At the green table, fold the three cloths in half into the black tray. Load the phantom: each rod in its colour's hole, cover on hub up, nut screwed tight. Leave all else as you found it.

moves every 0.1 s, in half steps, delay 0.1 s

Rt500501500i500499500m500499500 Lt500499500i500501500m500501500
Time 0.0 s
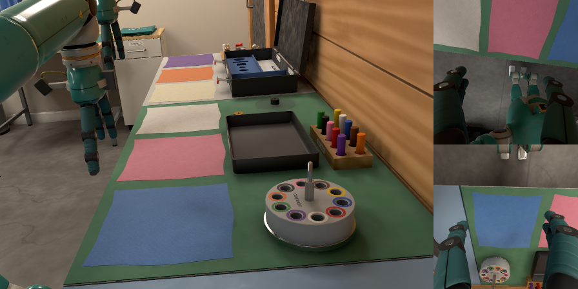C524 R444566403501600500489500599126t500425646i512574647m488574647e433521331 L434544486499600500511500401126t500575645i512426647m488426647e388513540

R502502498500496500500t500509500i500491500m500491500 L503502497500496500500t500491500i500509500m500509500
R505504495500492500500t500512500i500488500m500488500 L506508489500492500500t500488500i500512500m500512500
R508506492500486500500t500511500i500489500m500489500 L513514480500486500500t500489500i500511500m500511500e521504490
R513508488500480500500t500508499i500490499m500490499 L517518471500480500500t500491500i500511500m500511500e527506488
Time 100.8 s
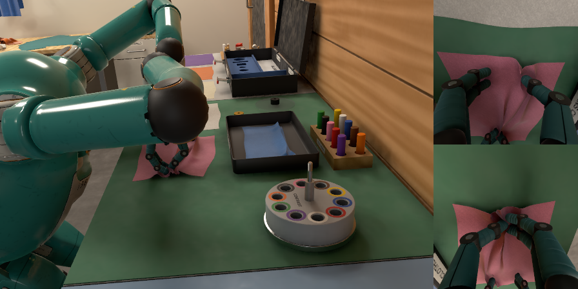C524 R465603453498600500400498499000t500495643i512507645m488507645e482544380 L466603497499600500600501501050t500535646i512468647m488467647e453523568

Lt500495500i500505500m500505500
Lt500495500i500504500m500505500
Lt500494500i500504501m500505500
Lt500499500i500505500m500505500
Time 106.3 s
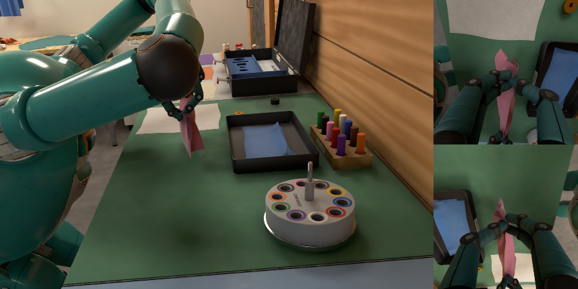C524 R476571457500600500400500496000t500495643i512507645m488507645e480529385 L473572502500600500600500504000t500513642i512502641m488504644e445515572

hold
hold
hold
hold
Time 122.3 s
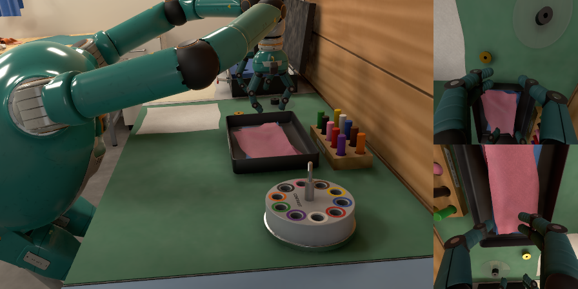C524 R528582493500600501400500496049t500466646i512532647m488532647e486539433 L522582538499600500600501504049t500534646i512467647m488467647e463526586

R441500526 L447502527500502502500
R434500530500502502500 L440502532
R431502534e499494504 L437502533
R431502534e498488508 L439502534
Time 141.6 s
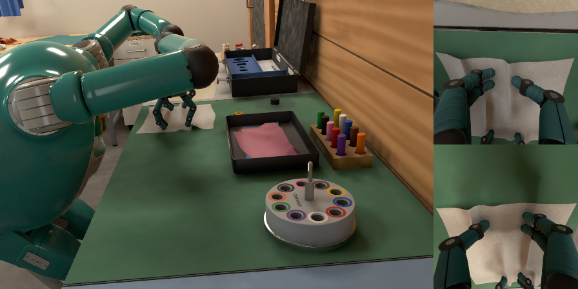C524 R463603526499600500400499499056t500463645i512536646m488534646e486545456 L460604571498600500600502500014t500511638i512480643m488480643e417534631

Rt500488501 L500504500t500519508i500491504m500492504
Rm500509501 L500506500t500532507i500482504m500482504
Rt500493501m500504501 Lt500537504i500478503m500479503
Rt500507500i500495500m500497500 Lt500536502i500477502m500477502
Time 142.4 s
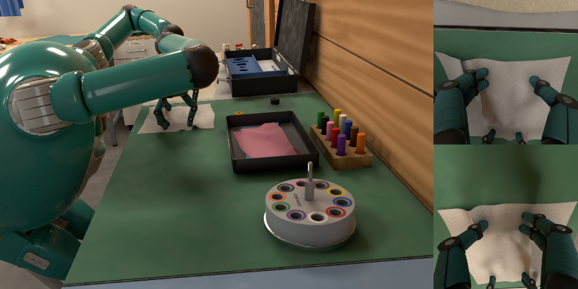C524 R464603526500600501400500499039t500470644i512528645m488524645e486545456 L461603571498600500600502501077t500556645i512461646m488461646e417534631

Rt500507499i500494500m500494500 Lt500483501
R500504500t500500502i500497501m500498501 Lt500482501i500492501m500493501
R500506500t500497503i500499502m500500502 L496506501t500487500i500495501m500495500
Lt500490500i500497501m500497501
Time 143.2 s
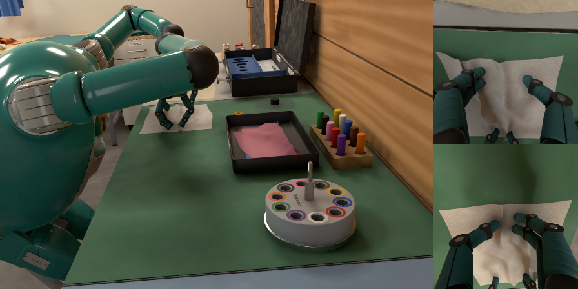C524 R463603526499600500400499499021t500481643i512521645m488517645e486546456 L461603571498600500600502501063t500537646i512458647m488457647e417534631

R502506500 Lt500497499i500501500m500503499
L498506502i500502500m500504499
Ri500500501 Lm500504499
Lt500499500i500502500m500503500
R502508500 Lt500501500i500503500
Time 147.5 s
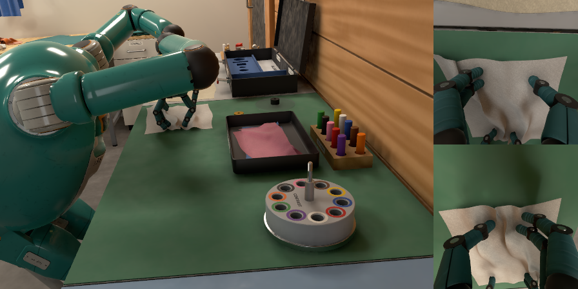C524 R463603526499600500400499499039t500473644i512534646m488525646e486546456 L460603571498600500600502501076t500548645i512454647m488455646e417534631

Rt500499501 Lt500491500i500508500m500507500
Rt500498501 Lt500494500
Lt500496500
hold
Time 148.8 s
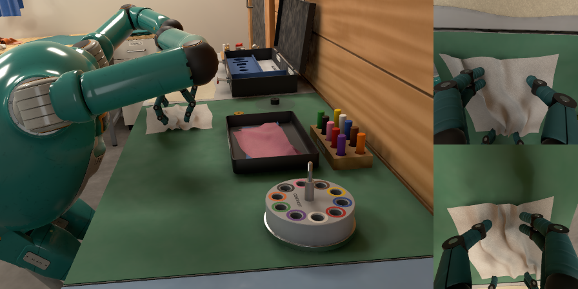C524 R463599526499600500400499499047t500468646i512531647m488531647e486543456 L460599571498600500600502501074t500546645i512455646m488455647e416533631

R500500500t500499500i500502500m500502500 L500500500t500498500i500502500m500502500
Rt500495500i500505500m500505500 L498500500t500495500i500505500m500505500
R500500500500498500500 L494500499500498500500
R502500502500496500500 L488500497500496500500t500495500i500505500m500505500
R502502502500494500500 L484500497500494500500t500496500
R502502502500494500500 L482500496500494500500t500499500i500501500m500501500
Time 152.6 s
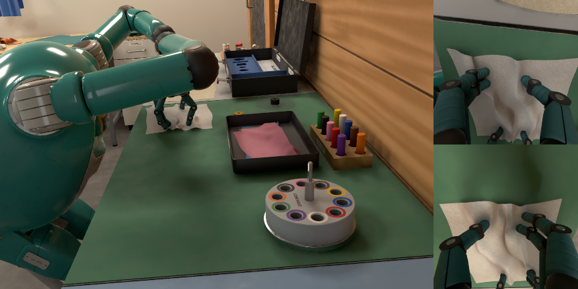C524 R463603527500600500400500492049t500463645i512535647m488524647e486546457 L454603569498600500600502507051t500535646i512466647m488466647e414534632

Rm500495500 Lt500495500i500499500m500505500
Rm500495500 Lt500495500m500505500
R502506500m500495500 Lt500494500
Rm500495500
Rm500494500
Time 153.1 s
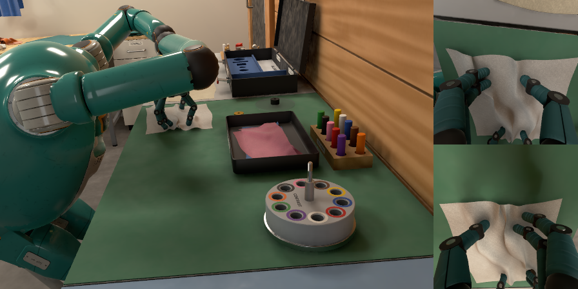C524 R463603527500600501400500492047t500463646i512534647m488519647e486546457 L454603569499600500600501507049t500533646i512465647m488467647e414534632

R502508500m500498500 Lt500494499m500506499
Rt500505499i500497499m500496498 Lt500493499m500506500
Rt500509499i500494499m500494498
R502506500m500493497 Lm500505500
R500506500t500508499i500495500m500495499 Lt500494500m500506500
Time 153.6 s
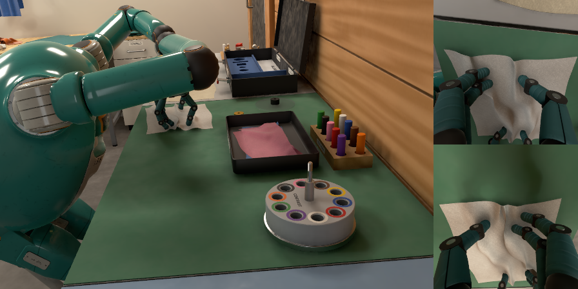C524 R464603527500600501400500492040t500466645i512531646m488515645e486546457 L454603569499600500600501507044t500529646i512465646m488470647e414534632

Rt500508499i500495500m500496499
R498508500t500508499m500497500 Lt500494500m500501500
Rt500507499i500495500m500497500 Lt500493499
Rt500506499m500497500 L498506502
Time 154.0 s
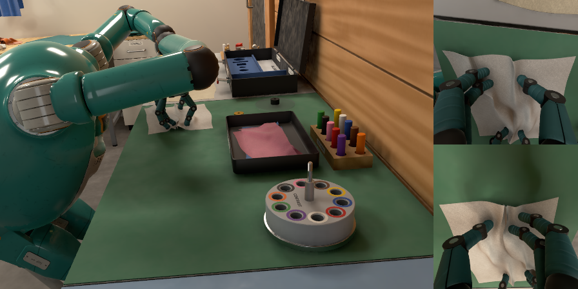C524 R463603528500600501400500492032t500471645i512529646m488511645e486546457 L454603569499600500600501507043t500528646i512465647m488470647e414534632

Rt500506499i500495500m500497500 Lt500493499
Rt500505499i500494499m500497499 Lt500494500
Rt500504500m500497500 Lt500494500
Rt500504500i500494500m500497500 Lt500494500
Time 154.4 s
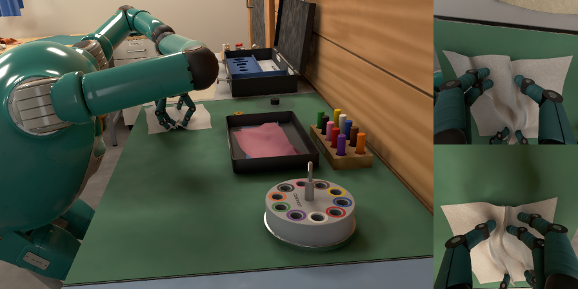C524 R463603527500600500400500492026t500475644i512527646m488508645e486546457 L454603569499600500600501507038t500523646i512465646m488471647e414534632

L498508502t500493499
Rt500504500i500494500m500498500 Lt500493499
Rt500504499m500498499 Lt500497499i500501500m500502500
Rt500504499i500494499m500497499 L496506501t500494498i500504500m500505499
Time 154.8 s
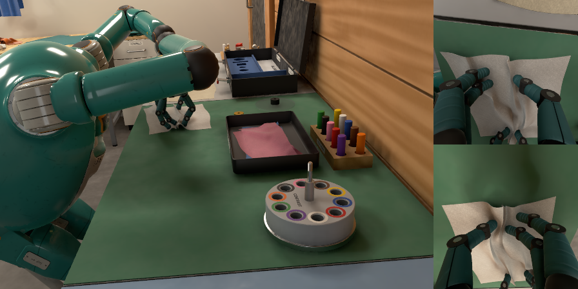C524 R463603528500600500400500492021t500478644i512525646m488505645e486546457 L454603569499600500600501507036t500521646i512465647m488470647e414534632

Rt500504499i500493499m500497500 Lt500491496i500507499m500507498
Lt500491497
Rt500502500 L502506500t500494498i500505499m500505499
Rt500502500i500494500m500498500 Li500505500m500503500
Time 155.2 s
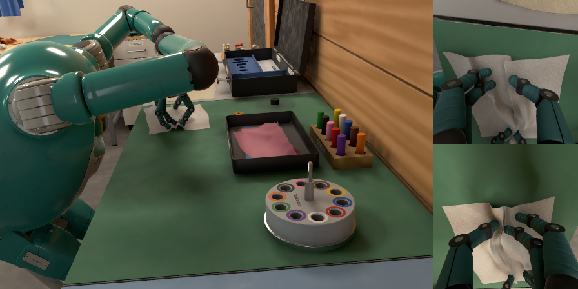C524 R463603527499600500400499492015t500481643i512524645m488503645e486546457 L453603569498600500600502508023t500513643i512468646m488476645e414534632

R504508499i500493500 Lt500498500m500503500
Rt500502500 L502506500t500498500i500506500
R506508499m500498500 Lm500502500
Rt500502500i500493499 Lt500498500i500506500m500502500
Ri500492499m500498500 Li500506500
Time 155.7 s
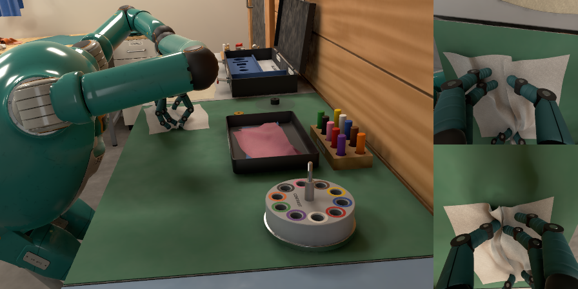C524 R462603527499600500400499492012t500483643i512523646m488501645e486546457 L453603569498600500600502508019t500510643i512469646m488479645e414534632

Rm500498499 Lt500498500i500507500m500502500
Rt500502500m500498499
hold
Ri500491499 Lt500499500i500507500m500501500
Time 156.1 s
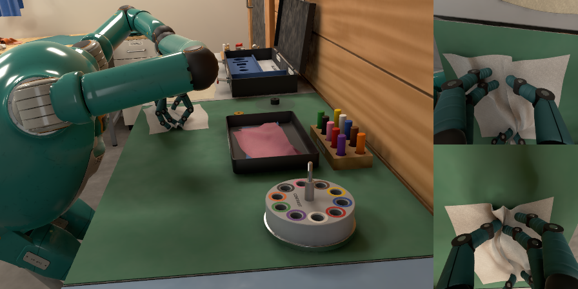C524 R462603527499600500400499492010t500485644i512523646m488500645e486546457 L453603569497600500600503508015t500508643i512469646m488482645e414534632

Rm500498500 Lt500499500i500508500m500501500
hold
Rt500510496i500485496m500491496 Lt500499500m500501500
Rt500519490i500477492m500484491 Lt500499500m500501500
Rt500523487i500474490m500481488 Li500508499
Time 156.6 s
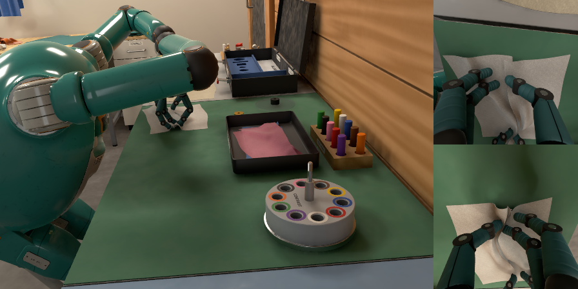C524 R463603527499600500400499492002t500487643i512513644m488500645e486547457 L453603569497600500600503508013t500507643i512470646m488483645e414534632

Rt500522488i500482493m500480489 Lt500499500m500501500
Rt500522488m500479488
Li500509499m500501500
Rm500478488 Lt500499500
hold
L506506501m500501500
L506502501t500502500m500500501
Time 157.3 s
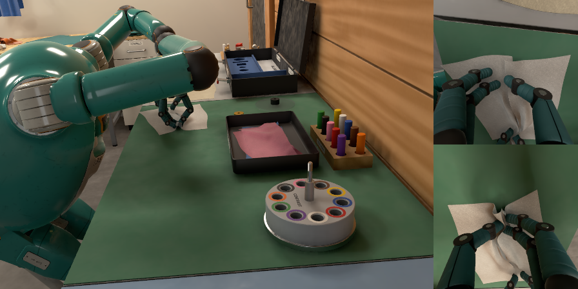C524 R463603527500600501400500492000t500488643i512507642m488500645e486547457 L453603569497600500600503508011t500505643i512470646m488484645e414534632

Rt500523488i500488495 L506494501t500509502i500508500m500497501
R504504499 L502486500t500516503i500504501m500494502
R504500499 L500482500i500504501m500497501
R502494498i500487494 L502488500t500515502i500497501m500492501
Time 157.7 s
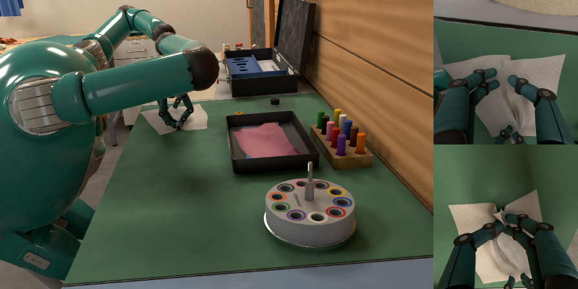C524 R463603527500600501400500492000t500488643i512507643m488500645e486546457 L454601569498600500600502507019t500515645i512477646m488481646e414534632

R502490500t500523487m500477487 L504494501t500511500i500495500m500492500
R502490500 L504498501t500508500i500494500
R500490500t500523487i500488494 L504500501
R500488500
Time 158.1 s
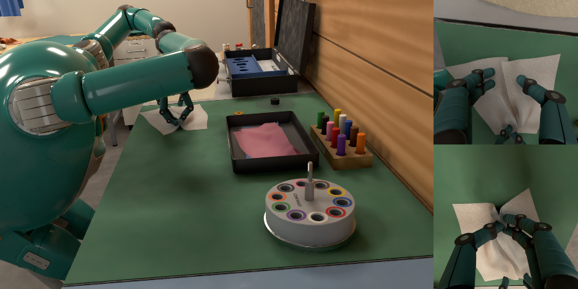C524 R463601527500600500400500492000t500489643i512504642m488500646e486545457 L455600569498600500600502507038t500528646i512473647m488473647e414534632

R500488500
R500488500
R500490500
R500492500
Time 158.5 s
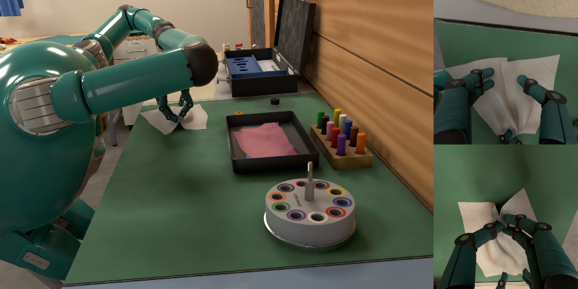C524 R463598527500600500400500492000t500489643i512504642m488500646e486544457 L455600569498600500600502507039t500529646i512472647m488472647e414534632

hold
hold
L500500500500498500500
L500500498500496500500t500504500i500496500m500496500
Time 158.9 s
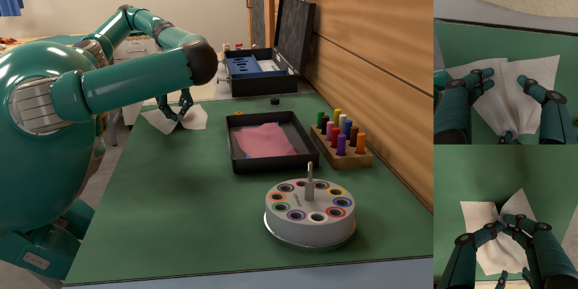C524 R463598527500600500400500492000t500489643i512504642m488500646e486544457 L455600569498600500600502508039t500529646i512472647m488472647e414534632

L498500498500494500500
L495500497500492502500t500504500i500496500m500496500
L493500496500488502500
L491500494500484502500
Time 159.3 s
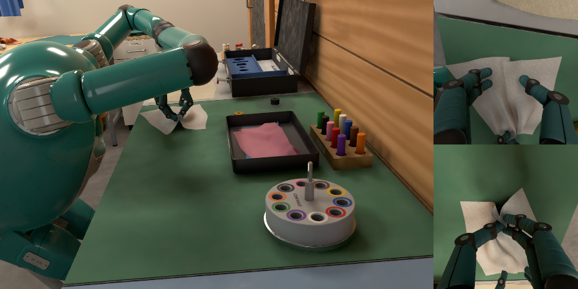C524 R463598527500600500400500492000t500489643i512504642m488500646e486544457 L454600569497600500599503515047t500533646i512468647m488469647e414534632

L491500494500484502500
L495504495500490500500e506512501
L497508497500494500500e507524504
L496508499e507534506
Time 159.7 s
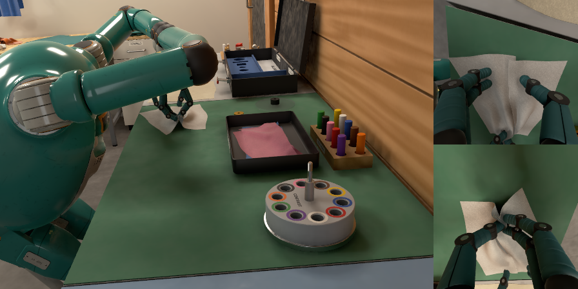C524 R463598527500600500400500492000t500489643i512504642m488500646e486543457 L452600568497600499597503523047t500533646i512468647m488468647e415535632

L498506500e507534506
L498504500
hold
hold
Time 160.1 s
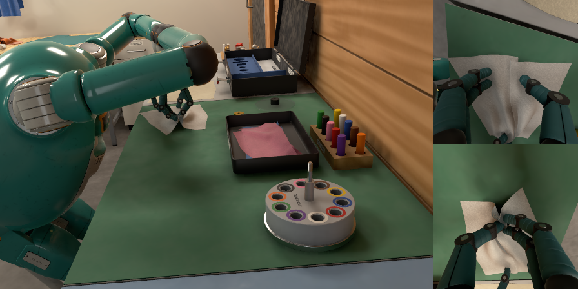C524 R463598527500600500400500492000t500489643i512504642m488500646e486543457 L452602567497600499597504523047t500533646i512468647m488468647e416541633

hold
L500502500
L500506500
L500506500
L500506500
L500506500
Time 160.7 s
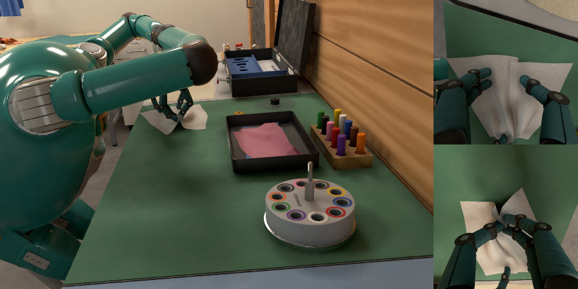C524 R463598527500600500400500492000t500489643i512504642m488500646e486544457 L452602567497600499597503523047t500533646i512468647m488468647e416541633

L500506500
L500508500
L498506500
hold
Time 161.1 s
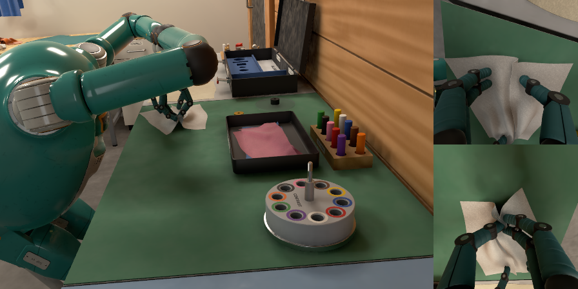C524 R463598527500600500400500492000t500489643i512504642m488500646e486544457 L452603567498600499597503524047t500532645i512468647m488468647e416541633

hold
hold
Lt500501501
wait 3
L500506500502500502500
hold
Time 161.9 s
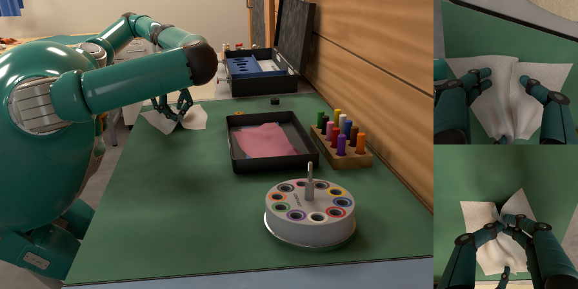C524 R463598527500600500400500492000t500489643i512504642m488500646e486544457 L452603567498600499597502524047t500533645i512468647m488468647e415541633

hold
Lt500495500i500505500m500505500
L500506500
L502506500i500505500m500505500
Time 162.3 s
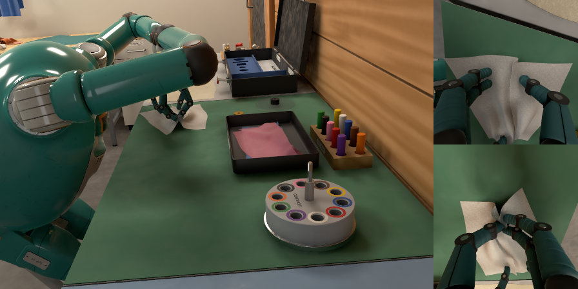C524 R463598527500600500400500492000t500489643i512504642m488500646e486544457 L452603567498600500597502524043t500531646i512471647m488471647e416541633

Lt500495500i500505500m500505500
L500506500t500495500i500505500m500505500
Lt500498500i500505500m500505500
L500506500t500501500i500505500m500505500
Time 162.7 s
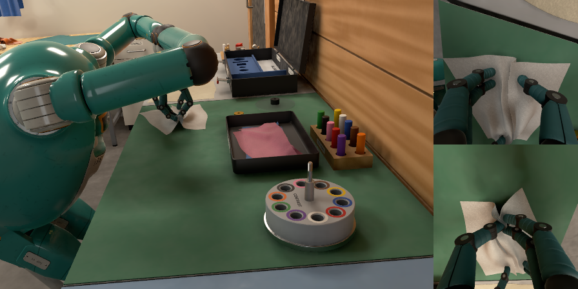C524 R463598527500600500400500492000t500489643i512504642m488500646e486544457 L453603568498600500597502524035t500529646i512476647m488476647e417541633

L500508500498500502500t500501500i500505500m500505500
L500506500i500505500m500505500
Li500505500m500505500
L504506501i500506500m500505500
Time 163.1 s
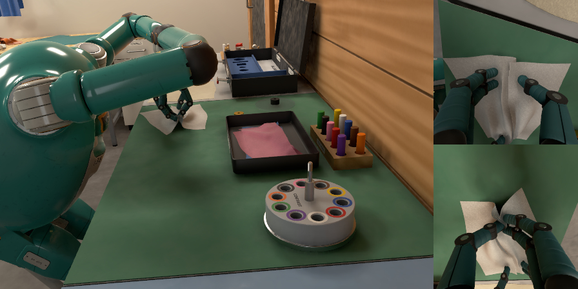C524 R463598527500600500400500492000t500489643i512504642m488500646e486544457 L453603568498600499597502524032t500530645i512479647m488481647e416541633

Lm500505500
L504506501i500502499m500505500
L506506501m500506500
Lm500506500
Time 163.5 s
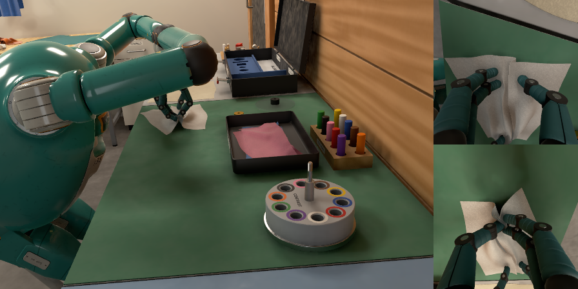C524 R463598527500600500400500492000t500489643i512504642m488500646e486544457 L453603568497600499597503524028t500528645i512480647m488486647e416541633

L506506501t500500501m500502499
Lt500497499i500503499m500504498
L508504502t500493498i500506498m500507497
Lt500494499m500507498
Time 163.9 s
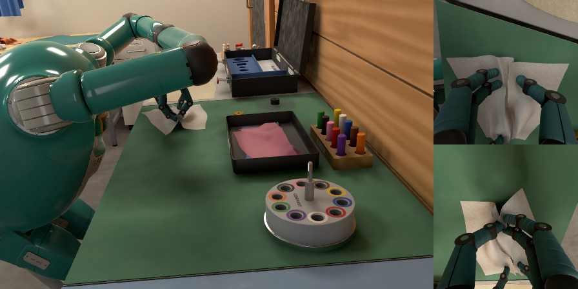C524 R463598527500600500400500492000t500489643i512504642m488500646e486544457 L454603568497600499597503524023t500525644i512482646m488489646e417541633

L504504499t500495499
L502504500t500496500i500503500
L502506500i500503500m500503499
Lt500497500i500503500m500502500
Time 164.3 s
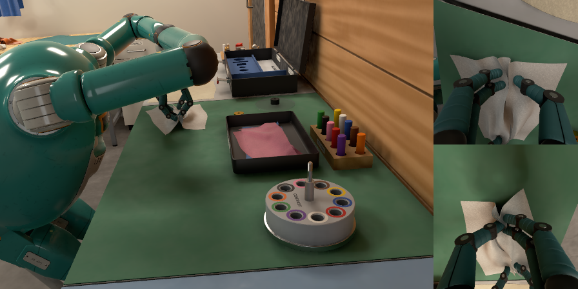C524 R463598527500600500400500492000t500489643i512504642m488500646e486544457 L455603568498600499597502524013t500520644i512487645m488493645e417542633

L500504500t500497500i500503500m500503500
L500506500
L500506500t500497500i500502500m500503500
L500506500t500497500i500502500
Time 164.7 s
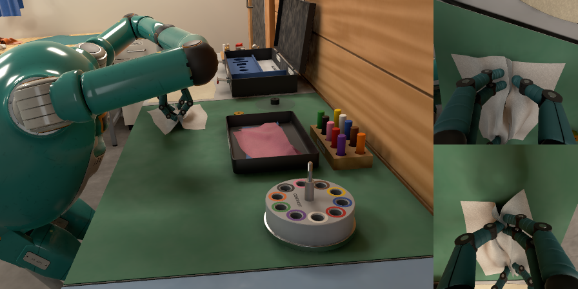C524 R463598527500600500400500492000t500489643i512504642m488500646e486544457 L455603568498600499597502524009t500519644i512490645m488495645e417542633

L500506500i500502500m500503499
L502506500t500497500i500502500
Li500502500m500504499
L502506500t500497499
Li500503499m500504499
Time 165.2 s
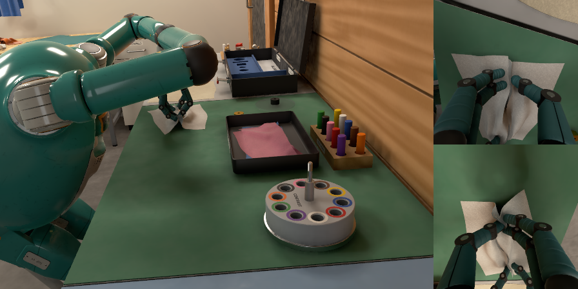C524 R463598527500600500400500492000t500489643i512504642m488500646e486544457 L456603568498600499597502524007t500517644i512491645m488496645e417542633

L502506500t500497499
hold
hold
Lt500491497i500508497m500509496
Lt500482492i500515493m500516492
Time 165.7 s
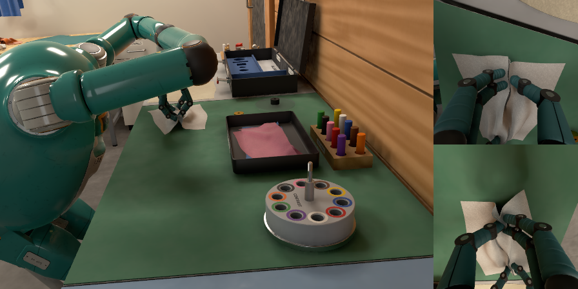C524 R463598527500600500400500492000t500489643i512504642m488500646e486544457 L456603568497600499597503524004t500515643i512491645m488497645e418542633

Lt500477488i500519491m500520489
Lm500521489
Li500518491
hold
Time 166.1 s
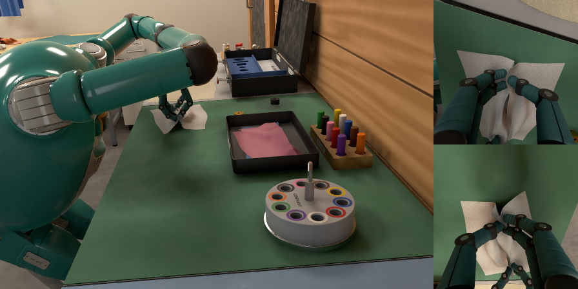C524 R463598527500600500400500492000t500489643i512504642m488500646e486544457 L455603568497600499597503524000t500512642i512494644m488497645e418542633

hold
R500496500 L504500501500502500500i500518491
R500492500 L504494501500504498500
R502486500498502500500 L502486500500506498500t500480490m500521489
R502482500 L500476500500508498500i500515492
R500478500 L500468500502510498500
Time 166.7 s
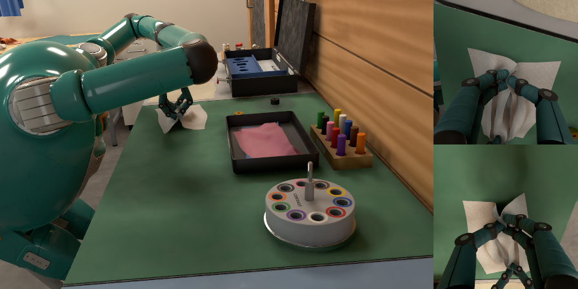C524 R463596527500600500400500493000t500489643i512504642m488500646e486543457 L456601568498600499598502521000t500510641i512498643m488498645e418542633

R500476500500502500500 L500466500502510498500t500480489i500515492m500521488
R500476498 L500466500500512498500
R500476498500502500500 L500466500500512500500
R503474497500502500500 L502464498500510500500
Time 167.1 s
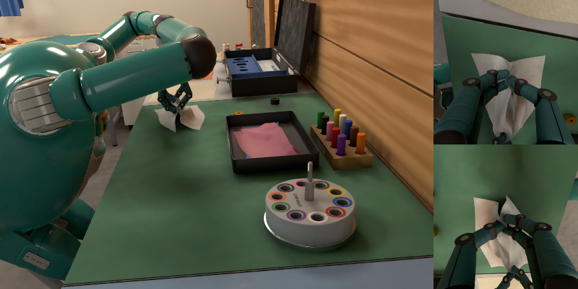C524 R463590527500600500400500494000t500489643i512504642m488500646e485539457 L456593568499600500599501512000t500510642i512498643m488498645e417539632

R503476495500502500500 L505466495500510498500i500515492
R506476491 L508468492500510498500
R506476489500502500500 L512470490500506500500
R509476486 L517472487500502500500m500522488
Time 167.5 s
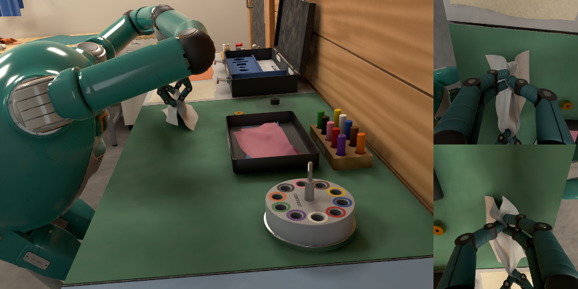C524 R464584526500600500400500496000t500489643i512504642m488500646e485536455 L457586567500600500600500504000t500510642i512499643m488499645e421539631

R510476482 L518476483
R513478480 L520478482
R513480480 L522480482
R513480478e499486477 L523482480t500479488i500515491
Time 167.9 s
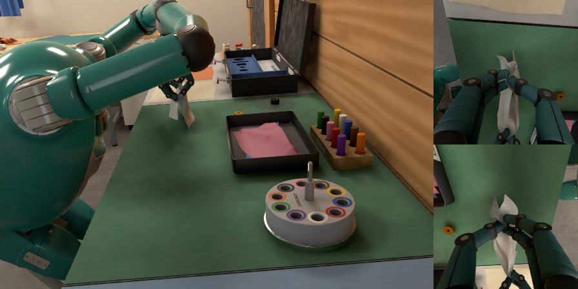C524 R467579522500600500400500496000t500489643i512504642m488500646e485534451 L462580563500600500600500504000t500510642i512499643m488499646e428539628

R513480476 L521482480e533496483
R513482478498500500500 L521482480m500522487e531492480
R513482478 L522482482
R513482480 L520482484
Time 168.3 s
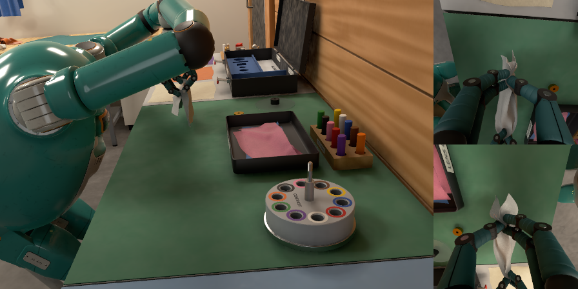C524 R469575517500600499400500496000t500489643i512504642m488500646e485532446 L466576559500600500600500504000t500510642i512499643m488499646e436538623

R510484482 L518484483
R507488485 L513488487
R506492491 L510492492
R503496497
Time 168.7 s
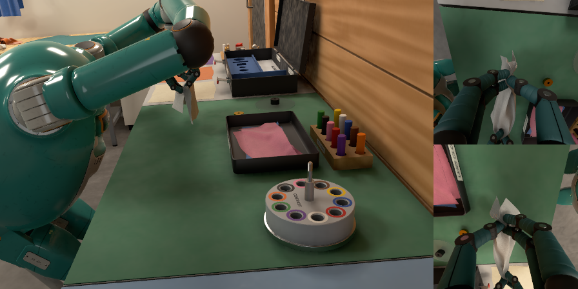C524 R471572513500600499400500496000t500489643i512504642m488500646e485531443 L470573556500600500600500504000t500510642i512499643m488499646e440537620

R500498498
L500500500
hold
hold
